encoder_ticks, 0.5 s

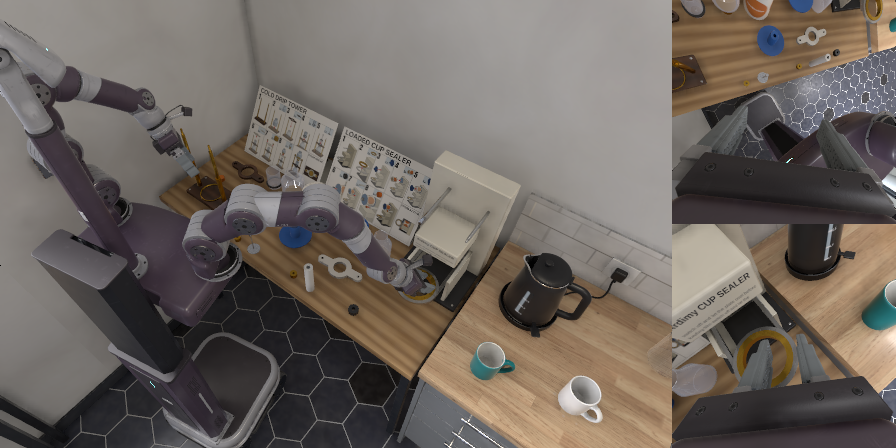R joints 68 48 24 81 126 22 32, 336 -699 219, 51 -47 -72, -67 -74 0, 34. L joints -13 -11 5 139 36 43 129, 279 45 438, 6 -43 -90, -62 -73 30, 94. Torso joints 918. Base. Camera -413 -777 1352, 57 28 -77, 44 -90 -1
2826,2590,2321,2967,3483,2301,2415,34,1905,1924,2106,3628,2462,2541,3517,94,918,0,0,2048

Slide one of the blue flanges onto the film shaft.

2792,2509,2406,3062,3447,2394,2306,66,1905,1925,2106,3628,2462,2541,3517,94,918,0,0,2048
